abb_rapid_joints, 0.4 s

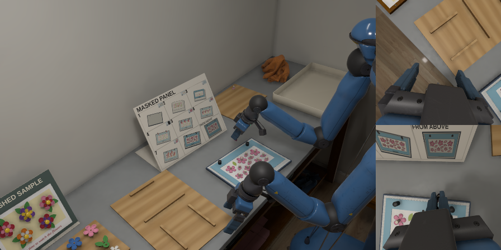R joints -1 9 118 -12 -104 23, 534 -252 72, 39 -20 -90, -45 -89 0, 8. L joints 7 15 121 2 -111 -3, 547 262 123, 42 2 -91, 5 -100 0, 94. Torso joints 599. Base. Camera 536 1093 1107, 13 -80 -59, -99 -12 -4
T_ROB_R: MoveAbsJ [-1.3,8.9,118.3,-12.4,-103.8,22.7], vmax, fine, tool0;
T_ROB_R: g_MoveTo 8.5;
T_ROB_L: MoveAbsJ [6.6,14.9,121.4,2.0,-111.4,-2.8], vmax, fine, tool0;
T_ROB_L: g_MoveTo 94.0;
Set_torso [598.9];
Set_base [0.0,0.0,0.0];

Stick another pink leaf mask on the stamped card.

T_ROB_R: MoveAbsJ [-15.2,10.4,115.1,-16.0,-105.0,32.4], vmax, fine, tool0;
T_ROB_R: g_MoveTo 0.4;
T_ROB_L: MoveAbsJ [6.6,14.9,121.4,2.1,-111.4,-2.7], vmax, fine, tool0;
Set_base [0.0,-0.1,0.0];
